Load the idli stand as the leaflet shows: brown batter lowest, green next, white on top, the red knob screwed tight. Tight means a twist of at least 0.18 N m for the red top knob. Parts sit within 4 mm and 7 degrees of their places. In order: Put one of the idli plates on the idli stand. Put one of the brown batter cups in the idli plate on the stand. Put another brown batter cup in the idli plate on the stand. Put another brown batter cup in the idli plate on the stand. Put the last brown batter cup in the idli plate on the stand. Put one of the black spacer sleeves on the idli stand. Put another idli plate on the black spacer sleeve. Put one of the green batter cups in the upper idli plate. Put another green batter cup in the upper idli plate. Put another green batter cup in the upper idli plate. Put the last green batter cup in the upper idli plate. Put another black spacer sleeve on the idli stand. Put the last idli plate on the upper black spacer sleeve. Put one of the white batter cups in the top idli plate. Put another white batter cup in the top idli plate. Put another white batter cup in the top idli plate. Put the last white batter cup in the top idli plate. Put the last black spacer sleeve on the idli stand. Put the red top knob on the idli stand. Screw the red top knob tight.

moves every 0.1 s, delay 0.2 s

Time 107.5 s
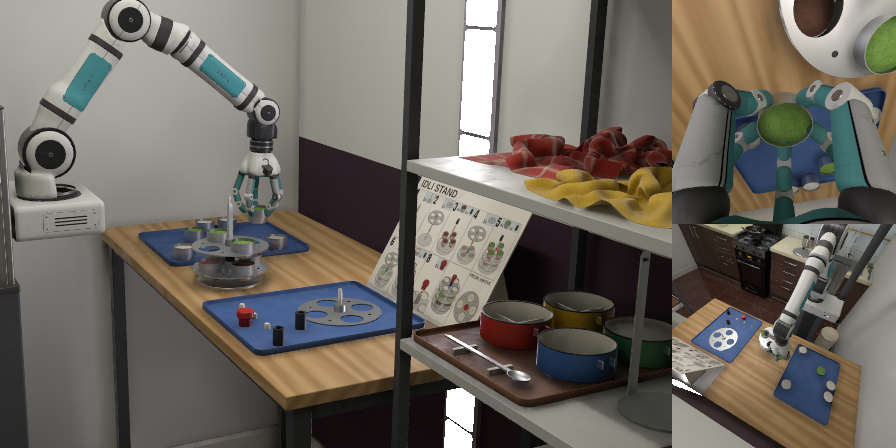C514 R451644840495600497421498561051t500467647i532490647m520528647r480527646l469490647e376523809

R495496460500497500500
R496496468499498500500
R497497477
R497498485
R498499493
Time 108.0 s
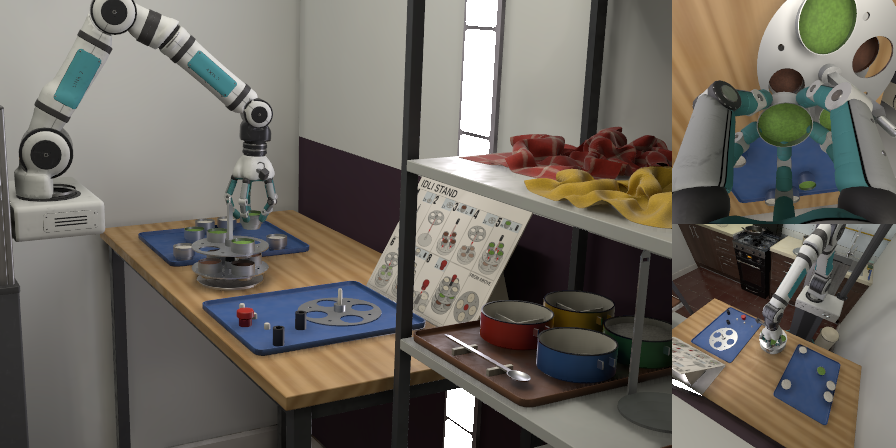C514 R450642820495600497418498558051t500467647i532490647m520528647r480527646l469490647e372520802

hold
R499499499i480507491m490483492r509484492l520504491
hold
R499500499
R500509499
R501519499
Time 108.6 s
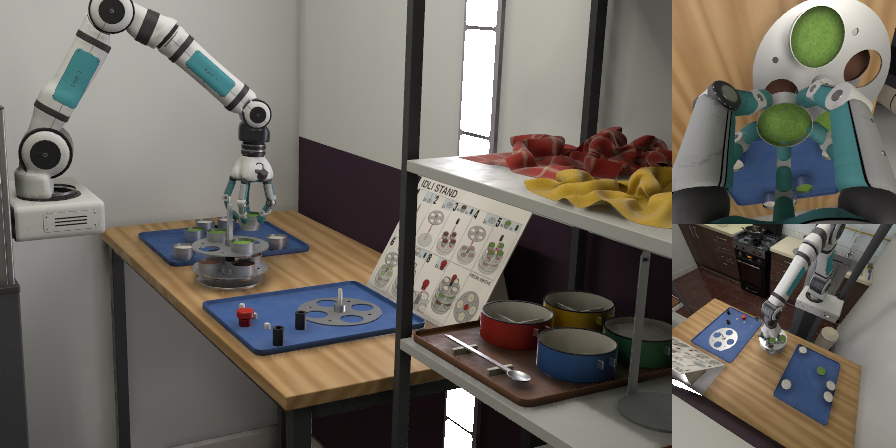C514 R449642819495600496418498558051t500467647i532490647m520527646r480527646l469490647e372520801

R501523499
R499520499
R498515498
R499510499t500511496i485505494m493487495r507489495l515504494
R499505499t500504499i495502499m497495499r503496499l505501499
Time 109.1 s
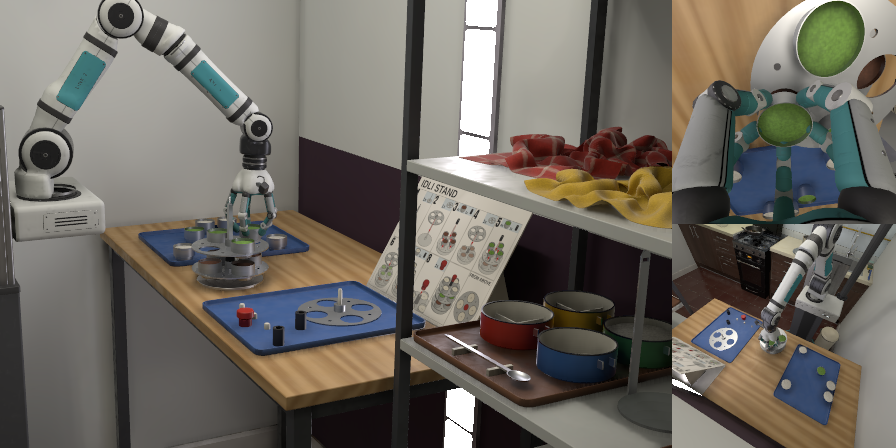C514 R449652819495600496418498558051t500467647i532490647m520527646r480527646l469490647e378523802

Rt500499500i501500500m500501500r499500500l500499500
hold
Rt500499500m501500500r500500499l500500499
Ri501500500m501500500r500501500l500500499
Rt500498500i503499500m502502500r499502500l498500500
Rt500494500i505498500m503505500r497505500l494498500
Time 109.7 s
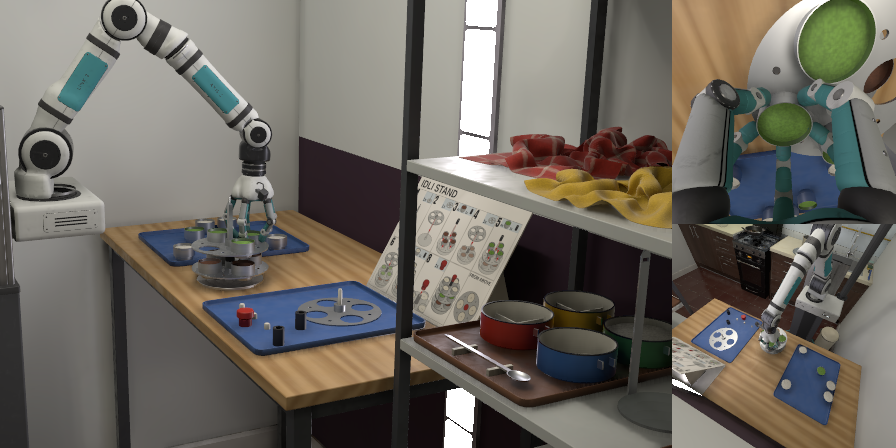C514 R449654818495600496418498558055t500465647i534489647m521529647r479529647l467489647e379523803

Rt500495500m503504500r498504500l495499500
Rt500498500i502499500m501502500r499502500l497499500
hold
hold
R500487501
R501476505
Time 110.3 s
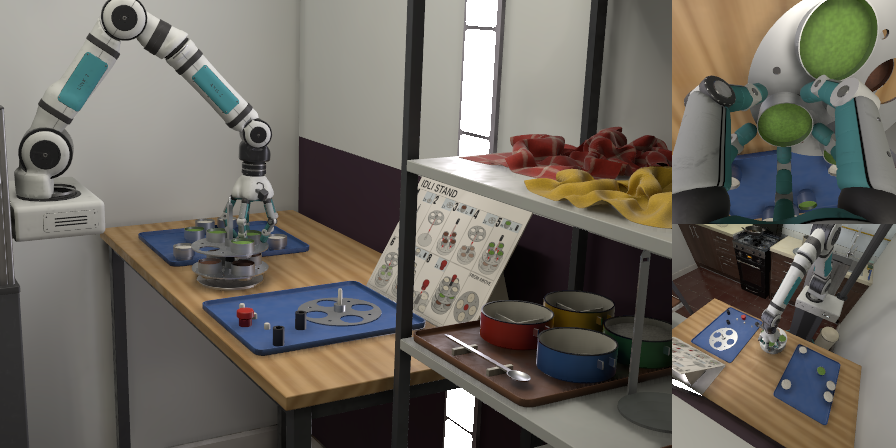C514 R449654818495600496418498558064t500460647i538488647m524533647r477533647l462488647e379523803

R503475519m499499500
R503482535501500500500t500499500m500500499
R501491546501501499500t500498500i502500500m501501500r499501500l499500500
R495498550502501499500t500498499
R487502550502501499500
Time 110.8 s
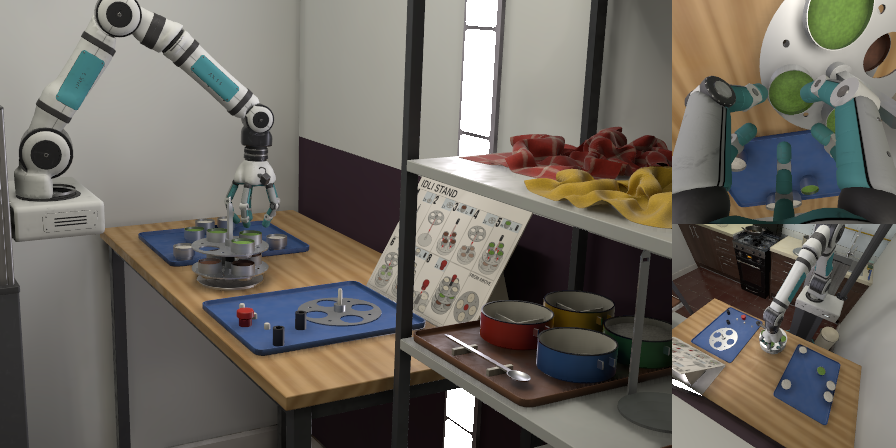C514 R451645829496600497419498558064t500460647i538488647m523532646r477533647l462488647e375522806

R481505548502501499500
R476508546502501499500i500500499
R472510543503501499500
R468511541503501498500
R466511538
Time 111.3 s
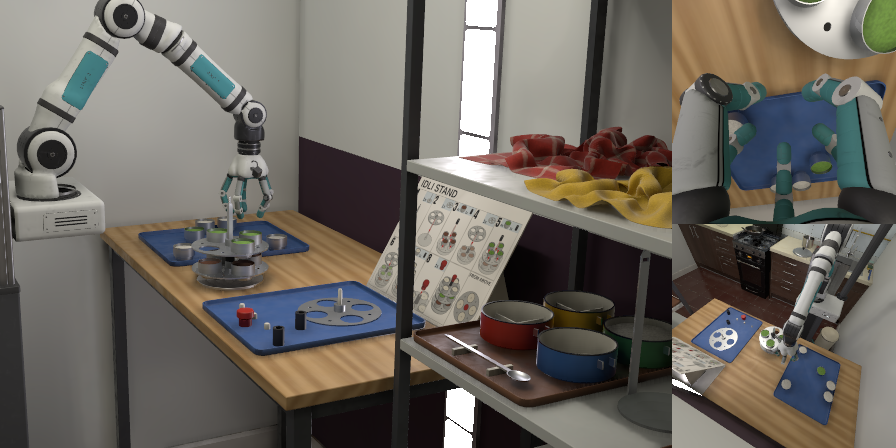C514 R442647856498600499420498560067t500458646i539488647m524533647r476533647l461488647e373523815

R465512537502501499500
R464513537503502499500
R464512536
R464512535502501499500
R466511534502501499500
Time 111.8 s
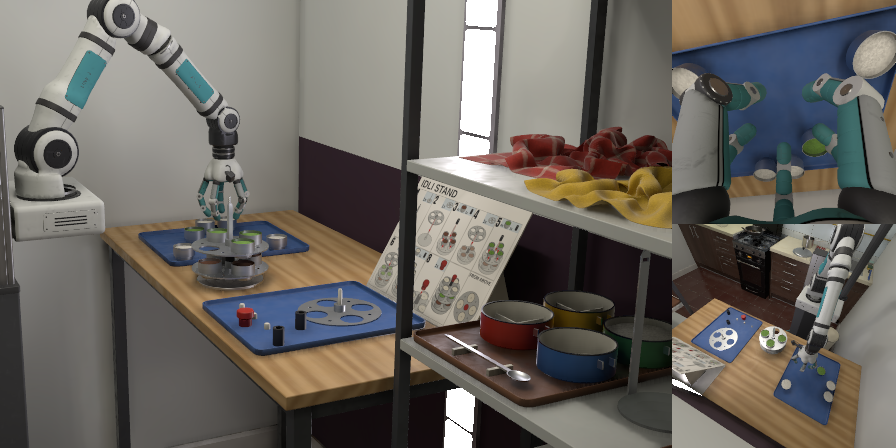C514 R423654877500600503421499562067t500458646i540488646m524533647r476533647l461488647e367523824

R468510531502501499500
R473507526
R478505521502500500500
R485503515
R491502509
